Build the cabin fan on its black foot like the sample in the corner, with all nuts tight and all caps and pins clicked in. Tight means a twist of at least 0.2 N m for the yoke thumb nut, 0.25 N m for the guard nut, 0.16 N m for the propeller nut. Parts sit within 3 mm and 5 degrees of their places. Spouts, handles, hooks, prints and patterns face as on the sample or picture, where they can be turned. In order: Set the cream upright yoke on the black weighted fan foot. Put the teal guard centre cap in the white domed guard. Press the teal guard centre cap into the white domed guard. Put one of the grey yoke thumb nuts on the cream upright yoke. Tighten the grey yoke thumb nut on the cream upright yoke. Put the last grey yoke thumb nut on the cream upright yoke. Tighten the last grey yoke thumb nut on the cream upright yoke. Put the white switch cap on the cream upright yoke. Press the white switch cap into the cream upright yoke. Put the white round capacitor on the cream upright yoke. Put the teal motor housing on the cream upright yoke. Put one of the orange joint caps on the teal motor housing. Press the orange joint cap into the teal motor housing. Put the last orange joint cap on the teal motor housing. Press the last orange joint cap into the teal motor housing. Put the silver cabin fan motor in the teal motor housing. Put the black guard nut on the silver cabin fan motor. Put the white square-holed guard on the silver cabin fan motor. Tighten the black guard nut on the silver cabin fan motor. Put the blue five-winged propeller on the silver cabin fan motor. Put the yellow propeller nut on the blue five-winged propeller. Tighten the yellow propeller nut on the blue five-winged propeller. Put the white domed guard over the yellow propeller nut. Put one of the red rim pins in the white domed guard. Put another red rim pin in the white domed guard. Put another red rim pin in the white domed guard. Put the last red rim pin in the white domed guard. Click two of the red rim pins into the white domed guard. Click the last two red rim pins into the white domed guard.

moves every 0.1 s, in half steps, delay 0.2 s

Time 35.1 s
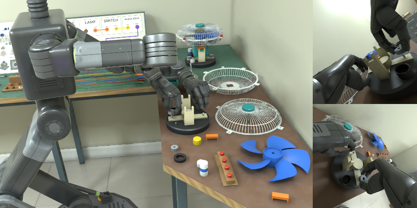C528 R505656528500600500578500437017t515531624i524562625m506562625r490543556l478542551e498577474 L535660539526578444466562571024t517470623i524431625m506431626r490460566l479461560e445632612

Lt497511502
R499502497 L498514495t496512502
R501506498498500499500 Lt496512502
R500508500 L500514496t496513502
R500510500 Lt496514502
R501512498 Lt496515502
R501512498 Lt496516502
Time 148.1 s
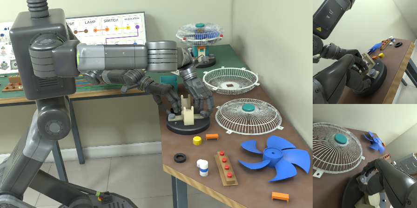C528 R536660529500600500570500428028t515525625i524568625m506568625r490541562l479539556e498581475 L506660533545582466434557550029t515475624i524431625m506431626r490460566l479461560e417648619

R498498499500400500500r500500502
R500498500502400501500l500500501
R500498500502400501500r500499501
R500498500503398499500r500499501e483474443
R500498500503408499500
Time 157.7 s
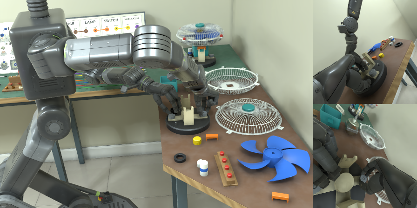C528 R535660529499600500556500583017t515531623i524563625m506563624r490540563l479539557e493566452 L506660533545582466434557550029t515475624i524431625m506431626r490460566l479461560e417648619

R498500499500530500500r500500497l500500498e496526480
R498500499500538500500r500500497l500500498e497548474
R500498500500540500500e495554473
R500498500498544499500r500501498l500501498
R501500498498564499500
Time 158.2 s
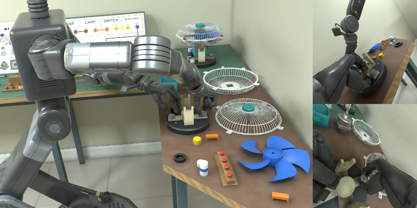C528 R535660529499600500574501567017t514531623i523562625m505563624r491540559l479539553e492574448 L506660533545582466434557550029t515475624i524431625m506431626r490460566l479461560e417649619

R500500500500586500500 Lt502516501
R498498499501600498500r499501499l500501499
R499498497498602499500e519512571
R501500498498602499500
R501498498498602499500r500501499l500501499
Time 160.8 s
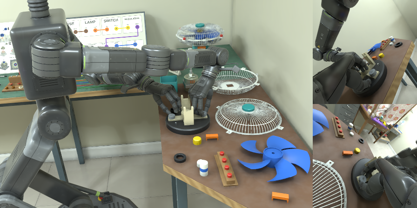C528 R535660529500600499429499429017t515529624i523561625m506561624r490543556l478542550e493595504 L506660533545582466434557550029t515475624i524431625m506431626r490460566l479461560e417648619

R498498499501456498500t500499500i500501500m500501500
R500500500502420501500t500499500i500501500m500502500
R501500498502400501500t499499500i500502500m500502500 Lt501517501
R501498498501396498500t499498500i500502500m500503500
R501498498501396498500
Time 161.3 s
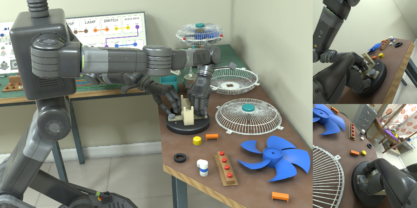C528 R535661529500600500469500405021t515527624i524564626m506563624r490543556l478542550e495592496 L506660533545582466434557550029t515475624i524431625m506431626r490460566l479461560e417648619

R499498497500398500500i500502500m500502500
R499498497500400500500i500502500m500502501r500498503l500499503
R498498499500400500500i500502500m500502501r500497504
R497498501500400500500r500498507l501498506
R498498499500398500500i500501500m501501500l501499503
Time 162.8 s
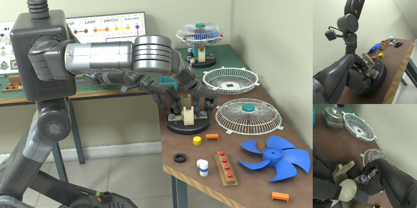C528 R535660529499600500575501566028t515525624i524568626m507568625r490540566l478540559e493570450 L506660533545582466434557550029t514475624i524431625m506431626r490460566l479461560e417649619

R500500500500464500500
R502496501500470500500
R502496501501484498500
Lt502516501
R498500499500498500500
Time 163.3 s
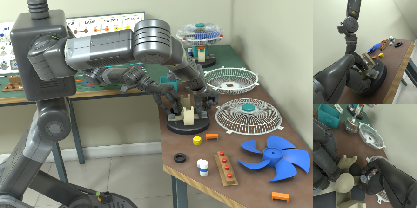C528 R535660529500600500556500583028t515525624i524568626m507568625r490540566l478540559e493563455 L506660533545582466434557550029t514475624i524431625m506431626r490460566l479461560e417649619

hold
hold
Rt500501500i500498500m500499500
Rt500505500i500494500m500495500 Lt503516502
hold
Rt500504500i500494500m500495500e500504496
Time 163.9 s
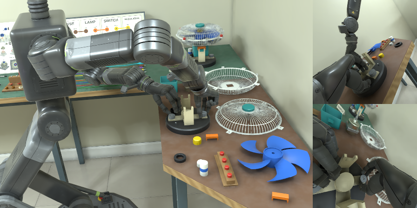C528 R535660529500600500555500583026t515526624i524567626m507567625r490540566l478540559e493564455 L506660533545582466434557550029t514475624i524431625m506431626r490460566l479461560e417649619

Rt501500500i500498500m500499500
Rt501508498i499495498m499496498r500500499l501500499
Rt502516495i498492497m499492496r500500497l501500497
Rt502520494i498490497m499491496
R500496500i498490497r500500497l500500497
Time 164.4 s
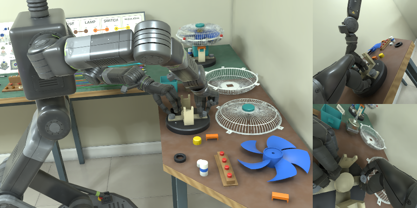C528 R535661529500600500555500583018t515529624i524562626m506563625r490540566l479540559e493564454 L506660533545582466434557550029t515475624i524431625m506431626r490460566l479461560e417648619

Ri498489497m500491497r500500497
Rr500500497l500501498 Lt502516502
R498498499500512500500r500500497l501501498e499504493
R497498501500526500500e500520482
R497498501500534500500m500491496r500501497l500501498e497540474
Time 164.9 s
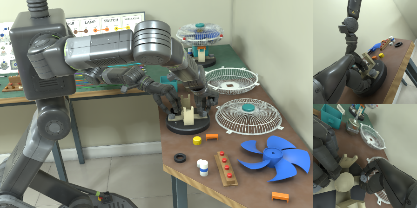C528 R535660529500600500556500583017t515531624i524562626m506563625r490540561l479540555e493565454 L506659533545582466434557550029t515475624i524431625m506431626r490460566l479461560e417648619

R498498499500536500500e495550469 Lt502516501
R500498500500538500500e496550476
R500498500500546500500r499501498l500501498 Lt501516501
R498498499500568500500
R500498500498590499500
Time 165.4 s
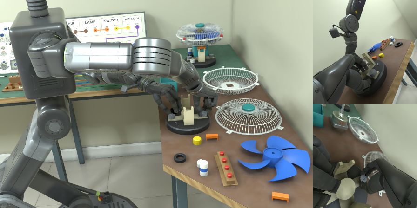C528 R535661529499600500579500562017t515530624i524562626m506563625r490541557l479542552e493576448 L506659533545582466434557550029t515475624i524431625m506431626r490460566l479461560e417648619

R500498500498600499500t501518494i498489496r500502499
R498498499500604500500
R499498497500604500500e518510584 Lt502516501
R499498497498602499500
R499498497497602501500
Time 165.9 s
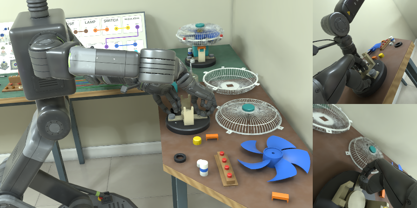C528 R535661529500600501599500484017t515531624i524562626m506563625r490543555l478542550e497582462 L506660533545582466434557550029t514475624i524431625m506431626r490460566l479461560e417648619

R499498497497602501500
R499498497498602499500 L496512498t501517501
R499498497498602499500
R497498496500602500500
R497498496500602500500e488512567 L496514500
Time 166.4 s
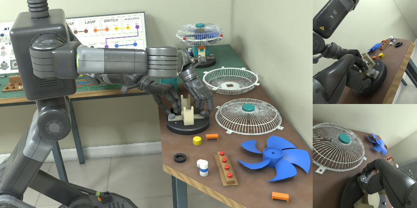C528 R536661529500600500547500412017t514530624i524561626m506562625r490543555l478542550e498589483 L506660533545582466434557550029t515475624i524431625m506431626r490460566l479461560e417648619

R496498498500600500500
R498496499500600500500
R498498499500602500500
R498498499500590500500
R496498498500552500500
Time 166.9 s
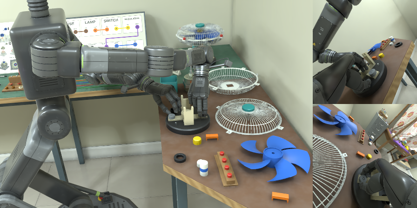C528 R536661529500600500458500409017t515530624i524561626m506562625r490543555l478542550e494594500 L506660533545582466434557550029t515475624i524431625m506431626r490460566l479461560e416648619

hold
hold
R496498498500500500500i499491497m500493498
hold
Lt501516502
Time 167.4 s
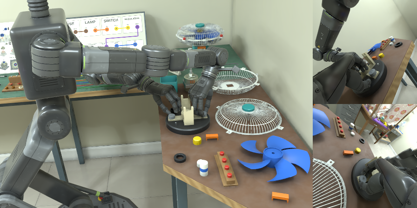C528 R535661529500600500430500428017t515529624i524561625m506561625r490543555l478542550e493595504 L506660533545582466434557550029t515475624i524431625m506431626r490460566l479461560e416648619

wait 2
R498498499t500510497i499496498m500497498
R498498499501490498500t499500500i499500500m499500500
R500496500501456498500t500499500i500501500m500501500
R501496498501420498500t500499500i500501500m500502500
R501498498500400500500t500498500i500502500m500503500
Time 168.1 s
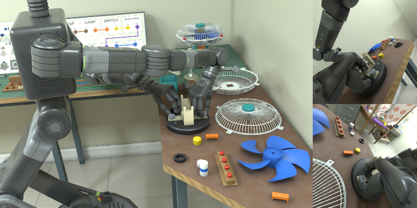C528 R535661529500600500434500425019t516528625i524562625m506562625r490543555l478542550e493594502 L506660533545582466434557550028t515475624i524431625m506431626r490460566l479461560e416648619

R501498498500396500500t500497500i500502500m500503500
R501498498500398500500t500496500i500504500m500504500 Lt501517502
R501498498500398500500t500499500i500504500m500504500r500499501l500499501
R498498499500400500500r500499502l501497503
R498498499502400501500i499501500m500501500r500498506l500499504 Lt501518501
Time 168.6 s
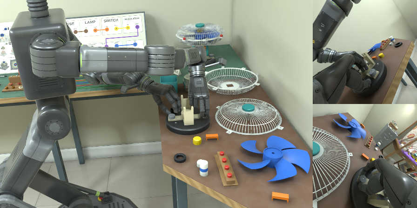C528 R536660529500600500517500401028t515524624i525566626m507567625r490543555l478542550e497587487 L506660533545582466434557550028t515474624i524431625m506431626r490460566l479461560e416648619

R498498499502400501500r500499504l501498504
R498498499500400500500r500499507l500499505 L498514499
R498498499500400500500r500499505
R498498499500400500500r500499503l500500503
R500498500502398501500r500500502
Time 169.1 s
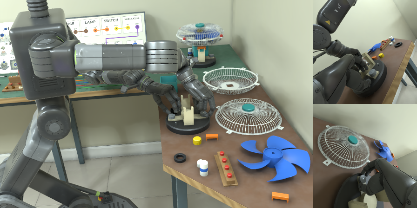C528 R535661529500600500588500453029t516525624i524568626m507569625r490541563l478539557e498579468 L506659533545582466434557550029t515475624i524431625m506431626r490460566l479461560e417648619

R500498500502398501500
R500498500502400501500
R500498500502404501500e486472456
R500498500503424499500
R502496501503450499500
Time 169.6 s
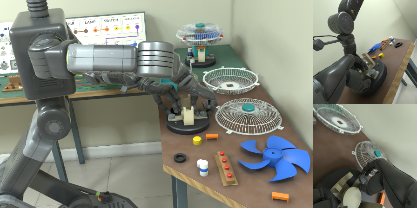C528 R535661529499600500591501542029t516525624i524568626m507569625r490540566l478539559e493574451 L506659533545582466434557550029t514475624i524431625m506431626r490460566l479461560e417648619

R502498501500462500500 Lt502517501
R502498501500464500500e502462523 Le495502496
R499498502500464500500e502460528
R502496501500472500500
R502498501500486500500
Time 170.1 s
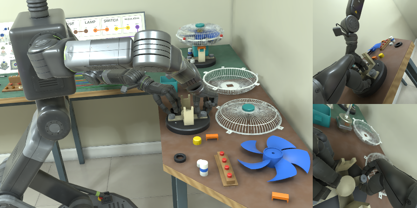C528 R535661528500600500563500578029t516525624i524568626m507569625r490540566l478539559e493565453 L506660533545582466434557550029t514475624i524431625m506431626r490460566l479461560e417648619

Lt502516502
hold
hold
Rt499505500i500494500m500495500
Re500512491 Lt502516501
Rt500505500i500494500m500495500
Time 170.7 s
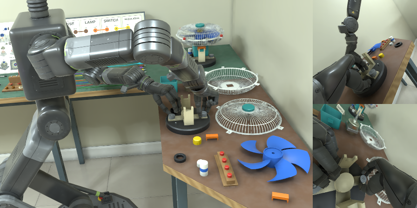C528 R535660529500600500555500583028t516525624i524568626m507568625r490540566l478539559e493564454 L506660533545582466434557550029t515475624i524431625m506431626r490460566l479461560e417648619

Rt500505500i500494500
Rt500504499i500497499m500498499
Rt501511497i499494498m499495498r500500498l501500499
Rt502518493i498491496m499491496r500500497l501500497
Rt502519493i498490496r500500497
Rt502520493i498489496m500490496r500500497l501500497
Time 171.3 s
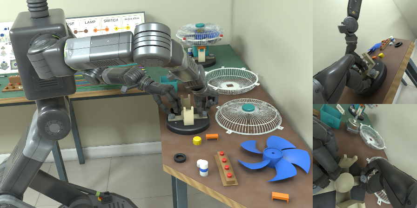C528 R535660529500600500555500583017t515531624i524562626m506563625r490540564l479539558e493565453 L506660533545582466434557550029t515475624i524431625m506431626r490460566l479461560e417648619

R500498500r500500497
R500498500500506500500r500500497l500500498e500504496
R498500499500522500500r500500497l500500498e498518486 Le496500498
R498500499500534500500e495534473
R498498499500538500500t502519494r500501497l500501498e496552471
R500498500500540500500e497554479
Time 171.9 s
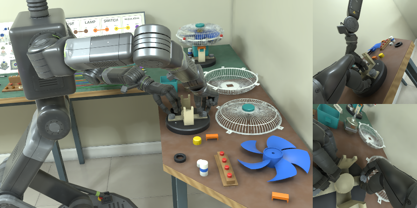C528 R535661529500600500563500577016t515531624i524562625m506563625r490540559l479539554e493569450 L506660533545582466434557550029t515475624i524431625m506431626r490460566l479461560e417647619

R500498500498546499500
R500498500498568499500r499501499l500501499
R500500500500592500500
R498498499500604500500e517522561
R499498497500604500500r500501499l500501499e520512580
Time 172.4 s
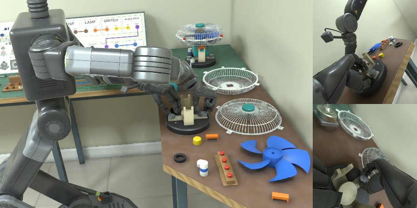C528 R535661529500600500592500538016t515531624i524561625m506563625r490541557l478541551e494580451 L506660533545582466434557550029t515475624i524431625m506431626r490460566l479461560e417648619

R501500498498606499500
R499498497498606499500 Lt501515502
R499498497498606499500
R499498497499604502500
R499498497499604502500
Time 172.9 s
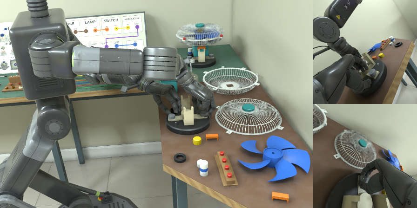C528 R536661529500600501585500447016t515530624i524561625m506562625r490542556l478542550e498585472 L506660533545582466434557550029t515475624i524431625m506431626r490460566l479461560e417648619

R497500496497598501500e494516574
R496498498498576499500e495502557
R496498498498554499500
R496498498500542500500
R497498496500540500500 L496514498
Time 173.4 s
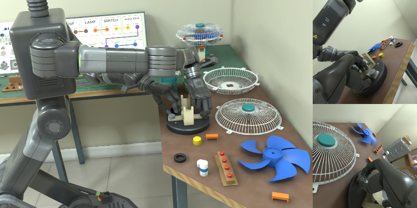C528 R536661529500600500520500402016t514530624i524561625m506562625r490542556l478542550e497589488 L506660533545582466434557550029t515475624i524431625m506431626r490460566l479461560e417648619

R496498498500540500500
R496498498500538500500
R498498499500494500500
hold
Rt504520494r500501500 Lt500516501
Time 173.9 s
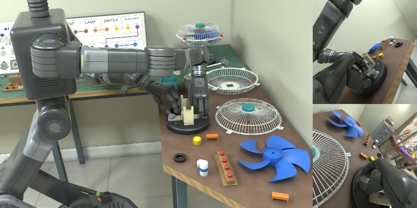C528 R536661529500600500486500401016t514530624i524561625m507562625r490542556l478542550e496592493 L506660533545582466434557550029t515475624i524431625m506431626r490460566l479461560e417648619

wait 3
R496498498t503529489i497485495m499487495l500500501
Rt504531487i497484494m499486494
Rt504532486i496482493
Rm499486493l501500500
R497498496500500500500
R497498496500506500500
R495498497500512500500
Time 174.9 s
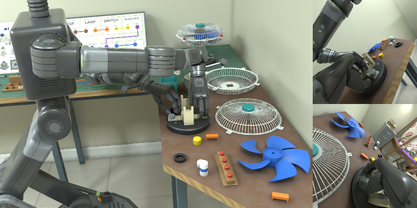C528 R536661529500600500495500400015t515531624i523561625m506562625r490543556l478542551e496591492 L506660533545582466434557550029t515475624i524431625m506431626r490460566l479461560e417648619

R495498497500514500500
R495498497502514501500
R495498497502516501500e501494512
R496498498500516500500
R496498498500516500500
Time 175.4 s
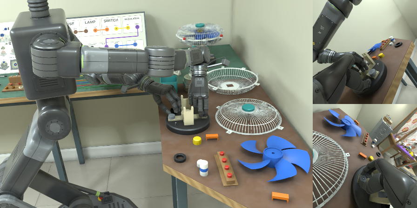C528 R536661529501600500483500402015t515531624i523561625m505561625r490543556l478542551e496591494 L506660533545582466434557550029t515475624i524431625m506431626r490460566l479461560e417648619

R495498497500516500500
R495498497500516500500
R496498498500514500500
R496498498502514501500
R494498499502516501500
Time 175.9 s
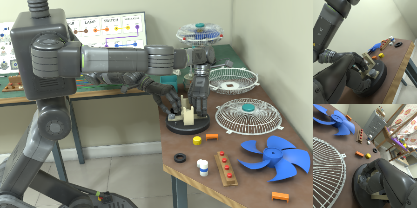C528 R536661529501600499468500405015t514531624i523561625m505561625r490543556l478542551e495592497 L506660533545582466434557550029t515475624i524431625m506431626r490460566l479461560e417648619

R494498499500516500500
R496498500500516500500
R496498500500512500500
R494498499502506501500
R494498499502504501500
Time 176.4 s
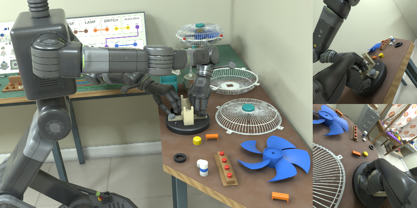C528 R536661529501600499454500411015t513531624i523560625m505562625r490543556l478542551e495593499 L506660533545582466434557550029t515475624i524431625m506431626r490460566l479461560e417648619

R496498500500504500500
R496498500499504502500
R494498499500506500500 Lt501516502
R493498501502510501500
R496498500502512501500
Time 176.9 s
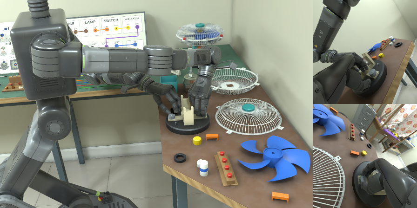C528 R536661529501600499450500414015t512530624i523560625m505562625r490543556l478542551e494593500 L506660533545582466434557550029t515475624i524431625m506431626r490460566l479461560e417648619

R495498502502514501500
R495498502500516500500
R495498502500516500500
R495498502500514500500t510533486i498485494m500486494 L497514501
R495498502502510501500
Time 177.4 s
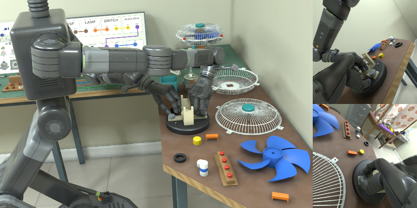C528 R536661528501600499439500421015t511530624i523560625m505562625r490543556l478542551e493594502 L506659533545582466434557550029t515475624i524431625m506431626r490460566l479461560e417648619

hold
hold
R498498499500500500500
Lt500516501
Rt512533486i496485494m499485493
